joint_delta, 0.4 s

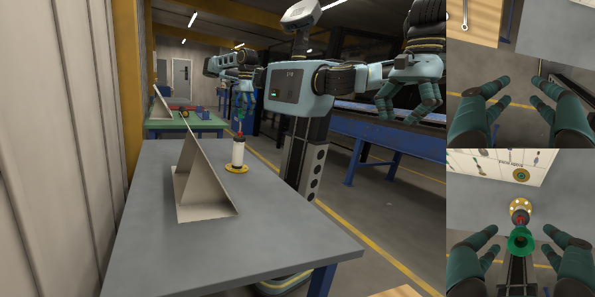R joints 97 29 -82 126 -78 96 11, 306 -39 285, 0 0 -100, -5 -100 0, 70, tips 19 -43 131, 19 43 131, -19 43 131, -19 -43 131. L joints 74 130 -55 123 -69 103 -92, 218 498 351, 0 0 -100, 0 -100 0, 32, tips 19 24 131, 19 -24 131, -19 -24 131, -19 24 131. Torso joints 706. Base. Camera 817 717 401, -47 -83 -31, -88 47 6

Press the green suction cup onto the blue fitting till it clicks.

R531509543487556534491501t500499500i500500500m500501500r500499500 Lt500501500i500499500m500501500r500500500 B500500500
